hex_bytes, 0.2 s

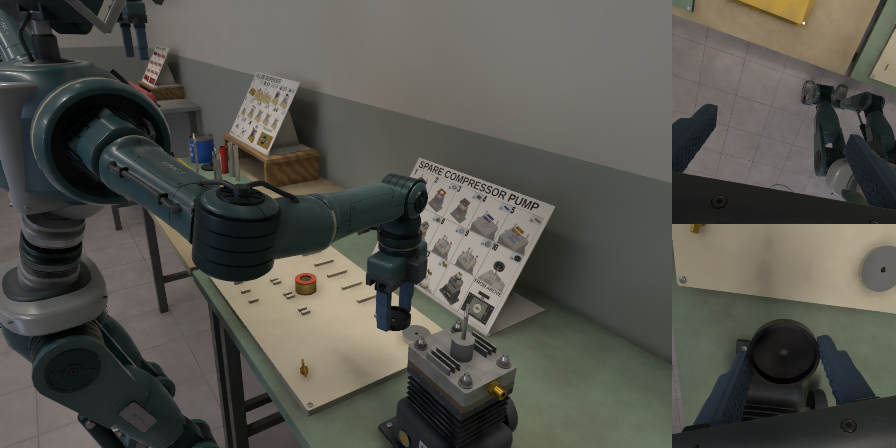R 99 458 673, 0 100 -1, 62 1 79, 57. L -516 93 1309, 0 100 0, 60 0 -80, 110. Base. Camera 605, 0 40 92, 100 0 0

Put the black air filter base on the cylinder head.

7187955CC800800800822800800800800800800000800800800
